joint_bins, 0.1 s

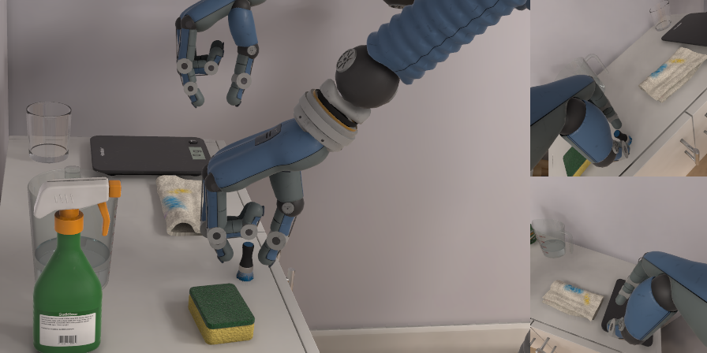R joints 70 52 122 98 -113 -72 49, 771 -288 156, -5 30 -95, 100 -3 -6, 20, tips 26 42 198, 28 107 200, 11 70 120, -18 64 106. L joints 125 7 26 92 -94 -18 75, 778 87 49, -4 1 -100, -96 26 4, 17, tips 26 -44 198, 28 -105 200, 11 -70 120, -19 -65 107. Torso joints 200. Camera 1049 1180 652, -23 -89 -40, -97 21 10

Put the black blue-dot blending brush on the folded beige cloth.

128 128 128 128 128 128 128 34 128 128 128 128 128 128 128 128 128 128 128 128 128 128 128 128 128 128 128 16 128 126 128 129 130 128 128 128 128 128 128 128 128
